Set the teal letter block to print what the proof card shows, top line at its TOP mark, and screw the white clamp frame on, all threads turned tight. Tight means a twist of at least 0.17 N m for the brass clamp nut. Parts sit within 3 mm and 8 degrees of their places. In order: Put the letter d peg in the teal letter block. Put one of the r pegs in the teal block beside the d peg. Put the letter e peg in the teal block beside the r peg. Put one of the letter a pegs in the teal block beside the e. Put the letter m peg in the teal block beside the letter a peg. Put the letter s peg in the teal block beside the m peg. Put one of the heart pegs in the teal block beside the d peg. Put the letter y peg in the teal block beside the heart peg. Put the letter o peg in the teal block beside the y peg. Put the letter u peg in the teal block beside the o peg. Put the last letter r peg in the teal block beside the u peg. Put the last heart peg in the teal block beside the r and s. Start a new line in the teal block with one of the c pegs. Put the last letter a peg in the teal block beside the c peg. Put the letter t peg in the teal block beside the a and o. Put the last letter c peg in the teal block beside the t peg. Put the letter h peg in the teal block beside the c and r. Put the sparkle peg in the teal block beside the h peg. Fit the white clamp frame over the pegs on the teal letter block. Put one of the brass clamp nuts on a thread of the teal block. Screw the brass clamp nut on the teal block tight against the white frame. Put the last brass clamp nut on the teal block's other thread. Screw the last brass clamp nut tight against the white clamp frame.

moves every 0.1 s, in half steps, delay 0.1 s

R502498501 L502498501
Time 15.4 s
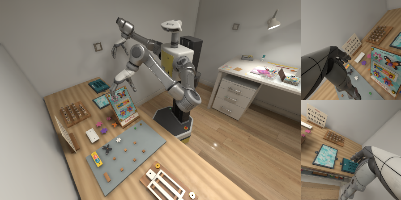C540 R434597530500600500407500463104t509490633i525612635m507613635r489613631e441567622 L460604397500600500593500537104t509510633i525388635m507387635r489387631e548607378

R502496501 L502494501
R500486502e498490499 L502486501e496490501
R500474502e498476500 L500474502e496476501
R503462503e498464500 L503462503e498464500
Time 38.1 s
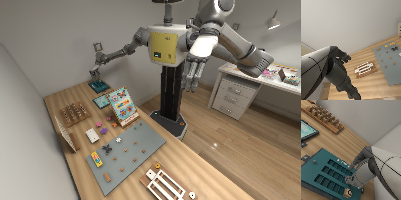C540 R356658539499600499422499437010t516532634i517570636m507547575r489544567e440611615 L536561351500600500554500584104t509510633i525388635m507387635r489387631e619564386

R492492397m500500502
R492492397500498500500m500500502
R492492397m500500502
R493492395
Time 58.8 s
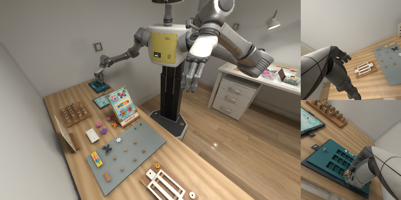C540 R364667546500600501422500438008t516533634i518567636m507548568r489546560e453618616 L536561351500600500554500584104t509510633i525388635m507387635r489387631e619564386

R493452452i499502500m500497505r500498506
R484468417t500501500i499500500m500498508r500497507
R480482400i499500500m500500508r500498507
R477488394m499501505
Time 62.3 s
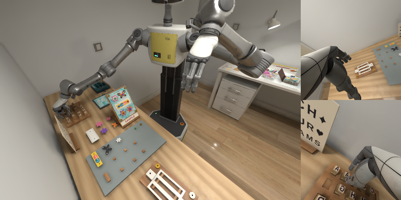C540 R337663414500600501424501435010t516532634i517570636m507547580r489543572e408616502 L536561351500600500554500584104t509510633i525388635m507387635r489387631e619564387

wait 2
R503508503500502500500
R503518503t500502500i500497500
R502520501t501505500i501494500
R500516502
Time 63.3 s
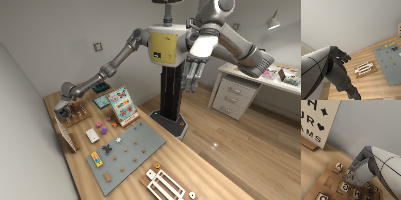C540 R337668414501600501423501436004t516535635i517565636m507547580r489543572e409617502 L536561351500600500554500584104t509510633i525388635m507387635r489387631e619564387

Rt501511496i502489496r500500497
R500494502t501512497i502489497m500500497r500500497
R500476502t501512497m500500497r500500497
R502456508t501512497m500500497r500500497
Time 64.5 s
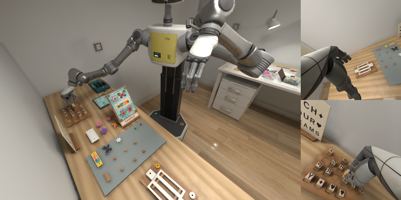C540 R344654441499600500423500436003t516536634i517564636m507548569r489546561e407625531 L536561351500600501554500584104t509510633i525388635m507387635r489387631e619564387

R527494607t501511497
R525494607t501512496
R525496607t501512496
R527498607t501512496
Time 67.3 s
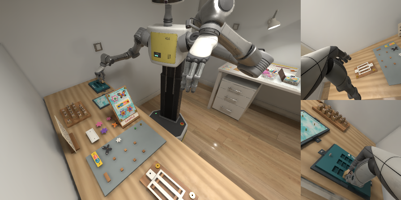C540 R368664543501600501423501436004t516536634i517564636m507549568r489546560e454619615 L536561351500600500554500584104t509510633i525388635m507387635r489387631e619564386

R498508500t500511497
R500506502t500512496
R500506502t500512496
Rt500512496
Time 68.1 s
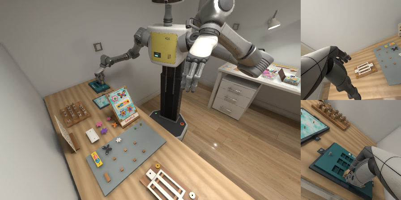C540 R367666542501600501423501436004t516536634i517564636m507549568r489546560e454621614 L536561351500600500554500584104t509510633i525388635m507387635r489387631e619564386

R502502501t499512496
R500506502t500509497i502491497
R500506502t500503499i501497499
Rt500499500i500501500
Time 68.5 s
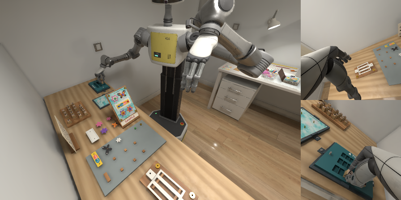C540 R367667543501600501423501436004t516536634i517564636m507549568r489546560e454621614 L536561351500600500554500584104t509510633i525388635m507387635r489387631e619564386

R502500500
Rt500499500
R502498501t500499500i500501500
R502492501t499497500i499503500
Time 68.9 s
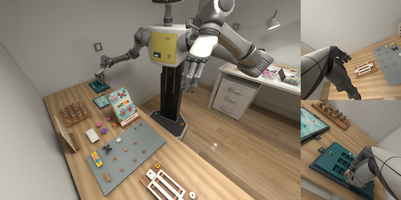C540 R367668542501600501423501436007t516534634i517566636m507549568r489546560e454621614 L536561351500600500554500584104t509510633i525388635m507387635r489387631e619564386

R499468496t499497500i499504500
R497448486m500500502r500499502
R485452454m500499505r500499505
R475468420t500501500i500500499m500497506r500497507
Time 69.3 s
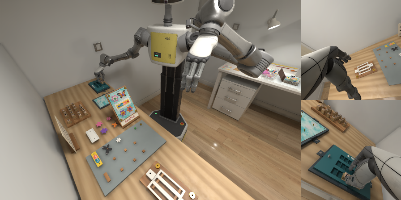C540 R367662541500600501423501436012t515531634i516570636m507549568r489546561e452619614 L536561351500600500554500584104t509510633i525388635m507387635r489387631e619564386

R469480403m500499507r500498507e427528433
R468486399i500499500r500499505e429528424
R468490399m500501505r500500503e430522422
R468492399m500500502r500500502e432518420
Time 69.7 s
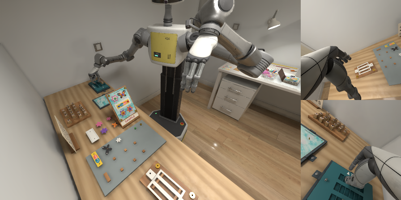C540 R360657521501600501423501436010t516532634i516570635m507547576r489543569e436623602 L536561351500600500554499584104t509510633i525388635m507387635r489387631e619564386

R470492398m500500502
R470492398m499500502
R468492399
R468492399
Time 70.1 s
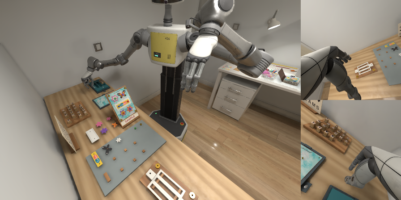C540 R353656499501600501423502436010t516532634i516570636m507547579r489543571e422627583 L536561351500600500554500584104t509510633i525388635m507387635r489387631e619564387

R470494400
R470494400
R470496398
R470496398
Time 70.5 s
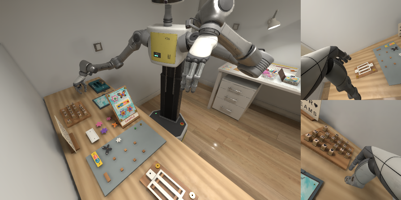C540 R346655476501600501423502436010t516532634i516570636m506547580r489543571e412627563 L536561351500600500554500584104t509510633i525388635m507387635r489387631e619564387

R470498400
R468500401
R470502400499498502500
R472506406
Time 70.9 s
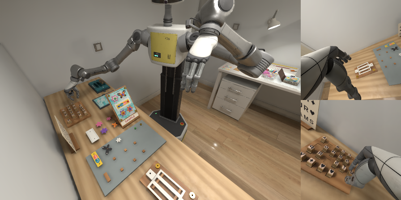C540 R338655454501600502423502436010t516532634i516570636m506547580r489543571e406624540 L536561351500600500554500584104t509510633i525388635m507387635r489387631e619564387

R479518427
R486528450
R494534475
R501536494
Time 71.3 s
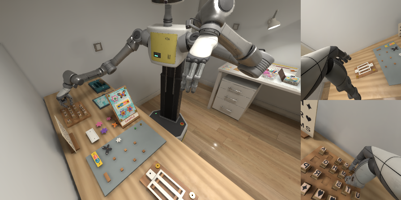C540 R333658437501600502424502435010t516532634i516570636m506547580r489543571e404620523 L536561351500600500554500584104t509510633i525388635m507387635r489387631e619564387

R503524503
hold
hold
hold
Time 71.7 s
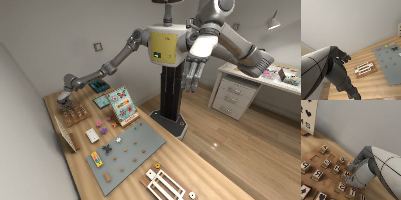C540 R333663436501600501424501435010t516532634i516570636m506547580r489543571e406622521 L536561351500600500554500584104t509510633i525388635m507387635r489387631e619564387

R500508502498502500500
R500518500t500501500i500497500
R500520502500502500500t501504500i501494500
R502516501
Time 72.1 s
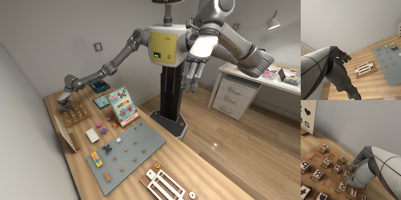C540 R333666436500600500423501436009t516532634i516569636m506547580r489543571e406622521 L536561351500600500554500584104t509510633i525388635m507387635r489387631e619564387

R502510501t500504500i500495499
Rt500501500
Rt500505499i501493498m500500499r500500499
Rt501510497i502489497m501500496r500500497
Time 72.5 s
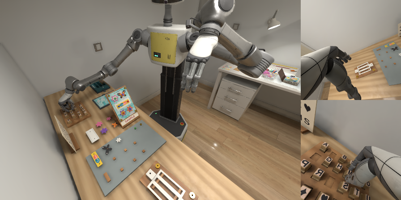C540 R333668436500600500423501437005t516534635i517565636m506547580r489543571e407623521 L536561351500600500554500584104t509510633i525388635m507387635r489387631e619564387

Rt501512496i502489496
R500494502t501512496i502488496m500500497r500500497
R500476502t501512496m500500497r500500497
R501454506t501512497m500500497r500500497
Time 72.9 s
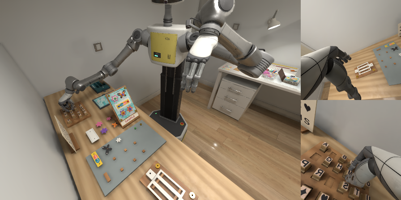C540 R333668436500600501423501437003t516535634i517564635m507547576r489543568e407623521 L536561351500600500554500584104t509510633i525388635m507387635r489387631e619564387

R510442524t501511497m500500497r500501497
R519442547t501511497m500500497r500501497
R528458574t501512497m500500497r500501497
R535476595t501512497m500500497r500501497
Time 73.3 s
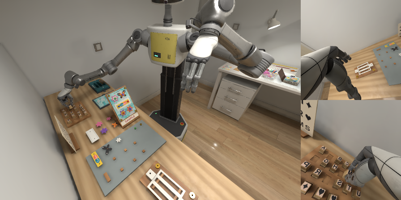C540 R335657441500600500423500437003t516535634i518563635m507547572r489544564e405622527 L536561351500600501554499584104t509510633i525388635m507387635r489387631e619564387

R539486604
R541492603t501512496m500501498r500501498
R541494603
R540494606
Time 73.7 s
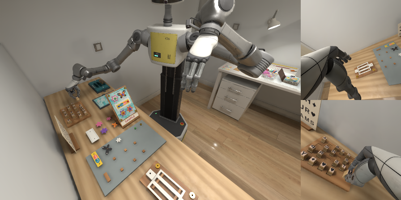C540 R342653461499600500423499437004t516536634i518564635m507547569r489545561e409627549 L536561351500600500554500584104t509510633i525388635m507387635r489387631e619564387

R539494604t501511497m500501499r500501500
R540496606
R540496606
R541496605
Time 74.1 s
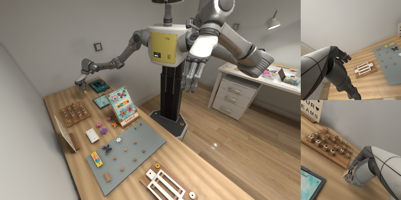C540 R351652484499600500423499437004t516535634i518564635m507549568r489546560e416628571 L536561351500600501554499584104t509510633i525388635m507387635r489387631e619564387

R541496603
R541498605
R541498603
R539500604
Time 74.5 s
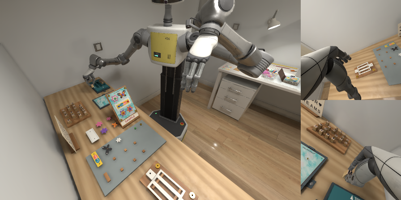C540 R359651506500600500423500436004t516535634i518563635m507549568r489547560e428626591 L536561351500600501554500584104t509510633i525388635m507387635r489387631e619564387

R540502606
R539504604
R536512592
R531522577
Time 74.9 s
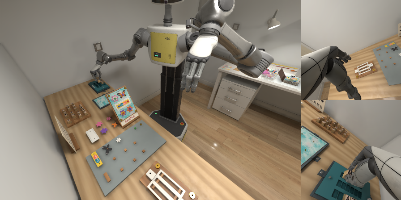C540 R368651528500600500423500436004t516535634i518563635m507549568r489547560e444622608 L536561351500600500554500584104t509510633i525388635m507387635r489387631e619564387

R519536545
R508544517
R501542504
R500532500
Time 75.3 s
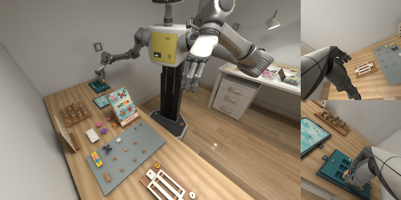C540 R372659539500600500423500436004t516535634i518563635m507549568r489547560e455621614 L536561351500600500554500584104t509510633i525388635m507387635r489387631e619564386

R502518500
hold
hold
hold
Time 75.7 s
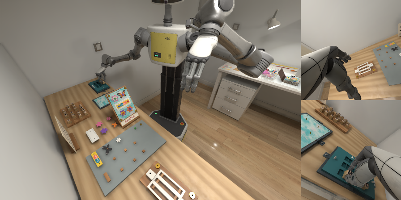C540 R372663539500600500423501436004t516535634i518563635m507549568r489547560e456623613 L536561351500600500554500584104t509510633i525388635m507387635r489387631e619564386

R500498502t502512497i501489497
hold
R499500502
R496504499500504500500
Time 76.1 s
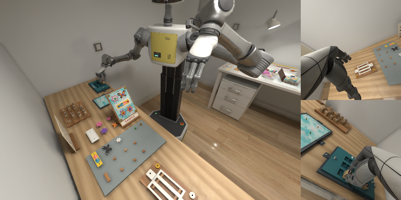C540 R372663539500600501423501436004t516536634i517564636m507549568r489547560e456623613 L536561351500600500554500584104t509510633i525388635m507387635r489387631e619564386

R493508497
R494508499500502500500
R497508503
R500506502
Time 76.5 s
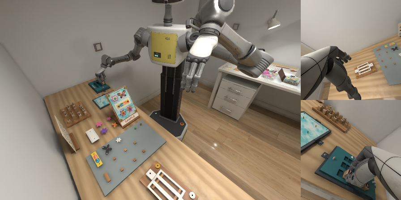C540 R370665538501600501422501438004t516536634i517564636m507549568r489547560e455625611 L536561351500600500554500584104t509510633i525388635m507387635r489387631e619564386

R502504501
hold
hold
R500498502
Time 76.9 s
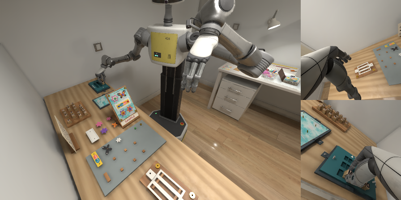C540 R370665539500600500421501438004t516536634i517564636m507549568r489547560e455625611 L536561351500600500554500584104t509510633i525388635m507387635r489387631e619564386

R500492502502498500500
R502492501
R504496501
R502502501
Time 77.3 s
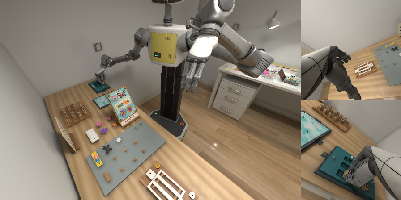C540 R370665538501600501422501437004t516536634i517564636m507549568r489547560e455624612 L536561351500600500554499584104t509510633i525388635m507387635r489387631e619564386

R500506502
R500506500
R500506502
hold
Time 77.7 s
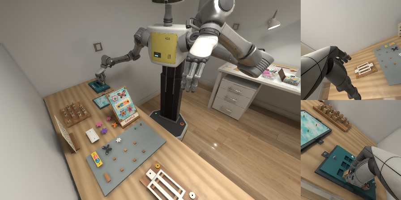C540 R370666538501600501422501437004t516536634i517564636m507549568r489547560e455624611 L536561351500600500554500584104t509510633i525388635m507387635r489387631e619564386

hold
hold
R500502500
R500506500t501508497i501492497
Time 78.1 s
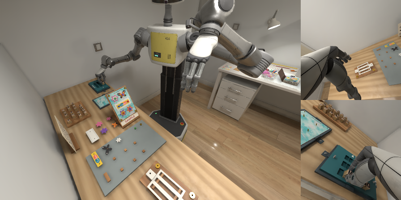C540 R370666539501600501422501437004t516536634i517564636m507549568r489547560e455625611 L536561351500600500554500584104t509510633i525388635m507387635r489387631e619564386

R502506501t500503499i500497499
Rt500499500i500501500
R500502502
R500500502i500501500
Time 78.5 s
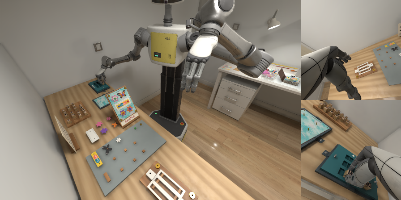C540 R370668539501600501422501437006t516534634i517565636m507549568r489547560e456625611 L536561351500600500554500584104t509510633i525388635m507387635r489387631e619564386

Rt500499500i500501500
R500492500t500497500i500503500
R499468496t499495500i499505500m500499503r500499503
R497446486500498500500t499497500m500499504r500499505
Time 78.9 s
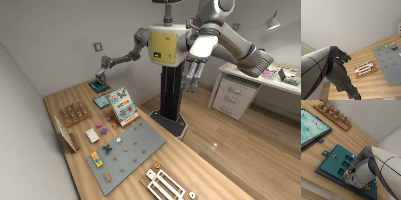C540 R370666538501600501422501437010t516532634i517567636m507549568r489547560e455625611 L536561351500600500554500584104t509510633i525388635m507387635r489387631e619564386

R487452454t500499500i500502500m500499508r500499506
R474468418t500502500i500499499m500500505r500499506
R468480401m499500504r500499505
R469486396m499500502r500498504
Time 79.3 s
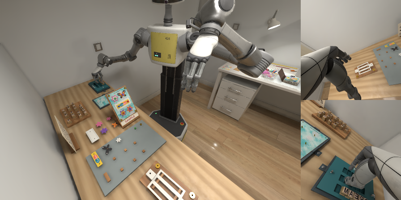C540 R366658526501600501423501437011t515531634i517570635m507548575r489545568e445624607 L536561351500600500554500584104t509510633i525388635m507387635r489387631e619564387

R469488396m500500502
R470490398m500500502
R470492398m500500502r500500501
R470492398498498500500m500500502
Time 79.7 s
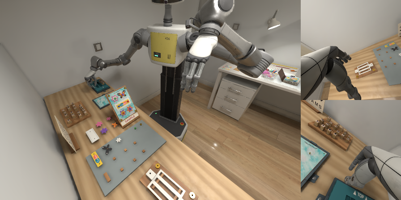C540 R359656503501600502423502437010t515532634i516570635m507547578r489543571e429628590 L536561351500600500554500584104t509510633i525388635m507387635r489387631e619564386

R470492398m500500502
R470494398m500500502
R470494398499500502500
R470496398
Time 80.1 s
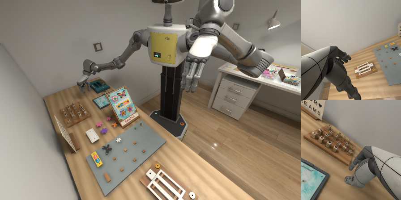C540 R352655480502600502423502436010t515532634i516570635m507547580r489543571e417629570 L536561351500600500554500584104t509510633i525388635m507387635r489387631e619564387

R470496398
R472498398
R472500400
R473506406497498503500
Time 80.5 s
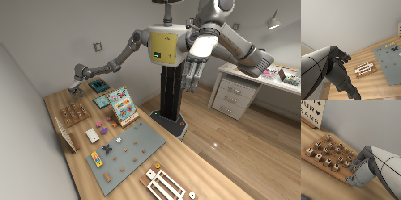C540 R345655457501600502423502436010t515532634i516570635m507547580r489543571e409628548 L536561351500600500554500584104t509510633i525388635m507387635r489387631e619564387

R478516423
R486528448
R492536475
R499536494
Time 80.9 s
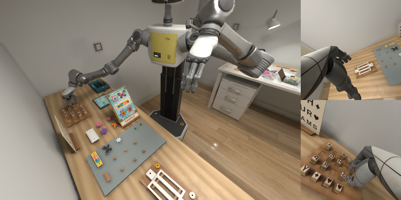C540 R340659442501600501423501436010t515532634i516570635m507547580r489543571e407625531 L536561351500600500554500584104t509510633i525388635m507387635r489387631e619564387

R503524503
hold
hold
hold
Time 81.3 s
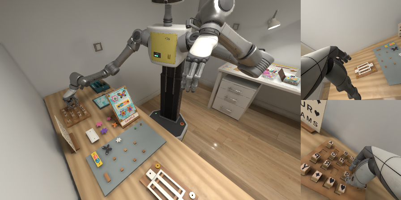C540 R340663442500600500424500436010t515532634i516570635m507547580r489543571e409627530 L536561351500600500554500584104t509510633i525388635m507387635r489387631e619564387

R502508500500502500500
R502518500t500502500
R502520501t501505500i500496500
R501518504t501505500
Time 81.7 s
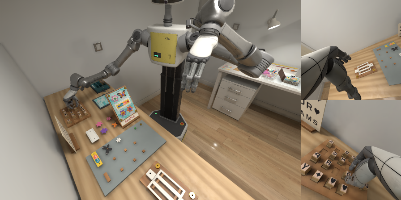C540 R340666441500600500423501436009t516533634i516569635m507547580r489543571e409628529 L536561351500600500554500584104t509510633i525388635m507387635r489387631e619564387

R500510502t501505500
R500502502t500501500i500499500
Rt500504499i500496499m500500499r500500499
Rt501508497i502491497m500500497r500500497
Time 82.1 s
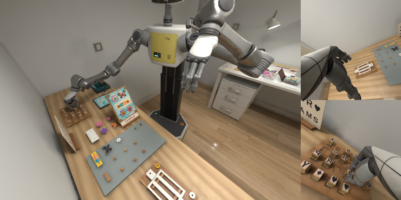C540 R340668442500600500423501436005t516536635i517567635m507547580r489543571e410628529 L536561351500600500554500584104t509510633i525388635m507387635r489387631e619564387

Rt501511496i502489496m500500496
R500494502t501511497r500500497
R500476502t501511497i501490497m500500497r500500497
R503454505t501511497m500500497r500500497
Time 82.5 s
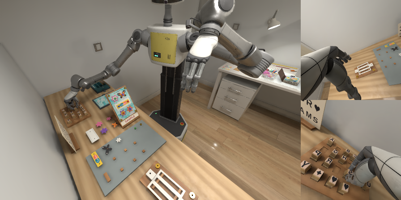C540 R340668442500600501423501436003t516537634i517565635m507547576r489543568e410628529 L536561351500600500554500584104t509510633i525388635m507387635r489387631e619564387

R510442524t501511497m500500497r500500497
R519442547t501511496m500500497r500501497
R528456574t501511497m500500497r500501497
R535474595t501511497m500500497r500501497
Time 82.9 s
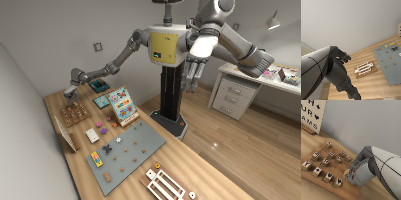C540 R343656448500600500423500436003t516537634i517566635m507547573r489544564e409627535 L536561351500600501554499584104t509510633i525388635m507387635r489387631e619564387

R539486604t501510497m500500497
R541490605t501510497m500500497r500501498
R540492606t501510497m500501498
R540494606t501511497m500501498r500502499
